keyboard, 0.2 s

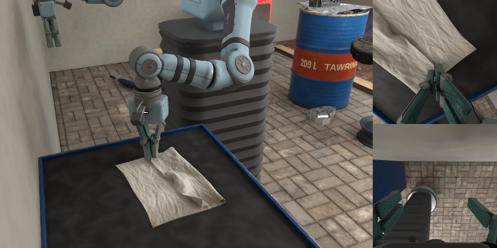R -490 330 1259, 0 100 0, -37 0 93, 120. L -94 471 737, 0 100 0, -97 0 24, 2. Camera 1456, -1 47 88, 100 2 0

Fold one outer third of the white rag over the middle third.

L> x1
